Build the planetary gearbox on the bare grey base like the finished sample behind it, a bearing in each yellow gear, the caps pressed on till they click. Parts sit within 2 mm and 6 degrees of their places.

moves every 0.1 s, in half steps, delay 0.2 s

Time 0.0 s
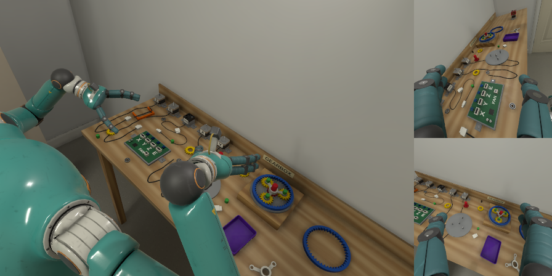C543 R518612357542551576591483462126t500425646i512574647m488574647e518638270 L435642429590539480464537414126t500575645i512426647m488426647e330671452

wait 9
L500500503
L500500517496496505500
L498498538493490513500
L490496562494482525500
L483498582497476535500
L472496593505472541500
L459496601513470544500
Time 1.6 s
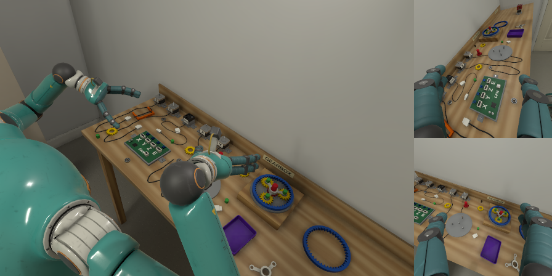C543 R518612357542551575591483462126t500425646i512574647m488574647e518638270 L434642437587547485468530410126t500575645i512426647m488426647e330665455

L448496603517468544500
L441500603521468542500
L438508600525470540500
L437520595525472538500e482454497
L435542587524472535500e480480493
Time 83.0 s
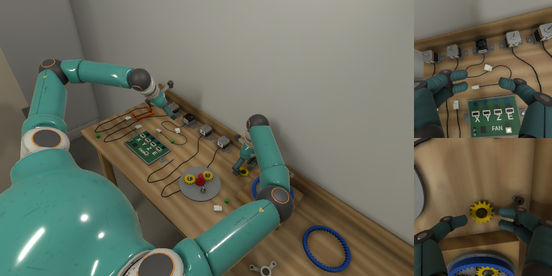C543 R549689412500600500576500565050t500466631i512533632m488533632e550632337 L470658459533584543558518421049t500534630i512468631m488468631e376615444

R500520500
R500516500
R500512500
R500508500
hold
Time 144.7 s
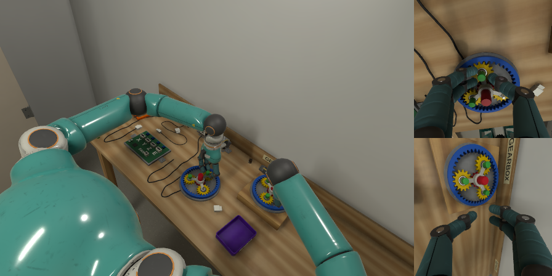C543 R573659365540584537554446564021t500481646i512519646m488519647e562609270 L513684403500600501553501415019t500518645i512482647m488482647e446631433

L500490500
L499482502
L496482505
L494484508
L489490515
L488496521
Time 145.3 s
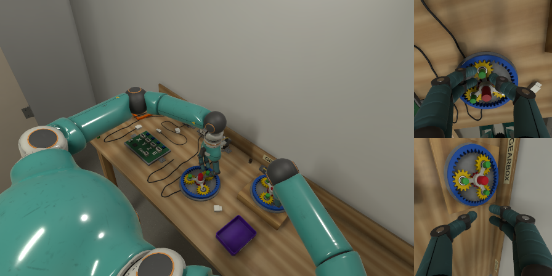C543 R573659365540584537554446564021t500481646i512519646m488519647e562609270 L513681403500600501553501415021t500519645i512481647m488482647e445629433

L489502519
L492502514
L495502506
hold
hold
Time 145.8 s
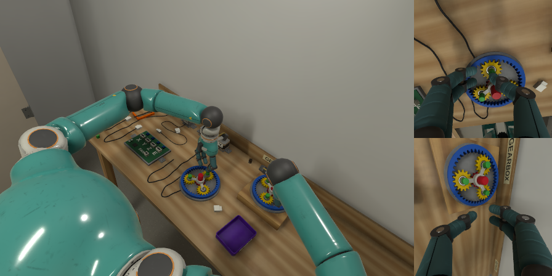C543 R573659365540584537554446564021t500481646i512519646m488519647e562609270 L510680407500600501553501415021t500519645i512481647m488482647e442629436

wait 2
L500502500
L500510500
L500518500
L499520502
L498526503t500502501
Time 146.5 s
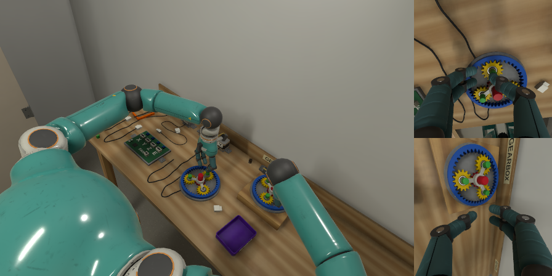C543 R573659365540584537554446564021t500481646i512519646m488519647e562609270 L510681407500600500553500415020t500518645i512481647m488482647e442629436

L496530505t500503502
L496532505t500505503
L497532508t500506503
Lt500507504
Lt500508504
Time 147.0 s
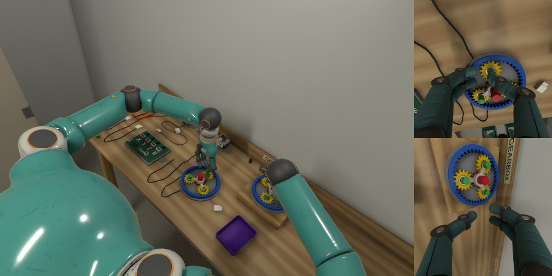C543 R573658365540584537554446564021t500481646i512519646m488519647e562609270 L510682407502600499553499415017t500516643i512481647m488482647e441630436

Lt500508505
L495530506t500511505i500498500m500498500
L495520506t500512505
L496508505t500513505
L498500503t500512504
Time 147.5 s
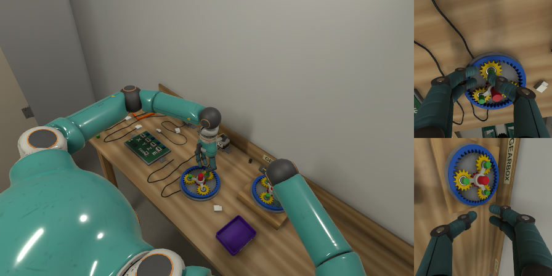C543 R573659365540584537554446564021t500481646i512519646m488519647e562609270 L510682407502600499553498415019t500517644i512481647m488481647e441630436

L500492500t500511503
L501484498t500509502
L499476502501500498500t500499499
L489460512505494486500t500493498
L477446525513488472500
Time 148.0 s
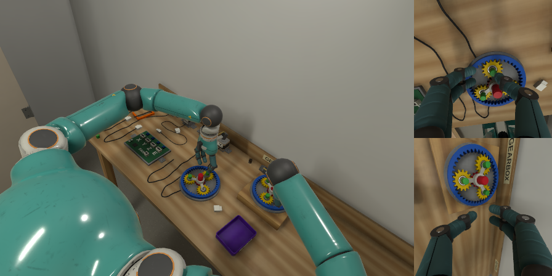C543 R573659365540584537554446564021t500481646i512519646m488519647e562610270 L510679408500600500553500415033t500530648i512479647m488480647e442629436

L460446545517482463500t500495498
L443454565519480457500
L430466577522478456500
L423476580522476462500
L417482578520476472500
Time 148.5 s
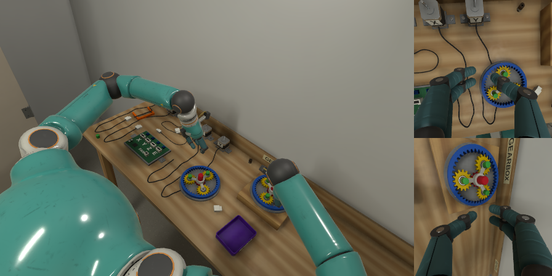C543 R573659365540584537554446564021t500481646i512519646m488519647e562609270 L500666420530594516564493423025t500522646i512479647m488480647e422623444

L412486577514476483500
L410488573508476496500
L404492569503474502500e398470481
L398494560498474506500e402462472
L393496553495474511500e407460465
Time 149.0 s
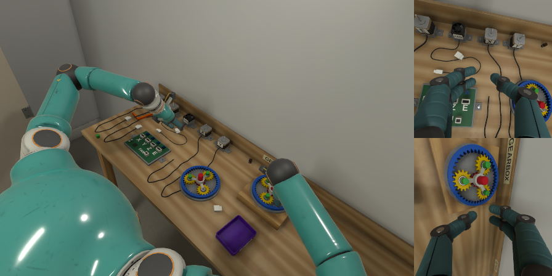C543 R573659365540584537554446564021t500481646i512519646m488519647e562609270 L477661441539584537578491438025t500522645i512479647m488480647e387620447

L391500542491474513500
L388502535487474515500
L386506524482474514500
L383508515481474513500
L382512506479476512500
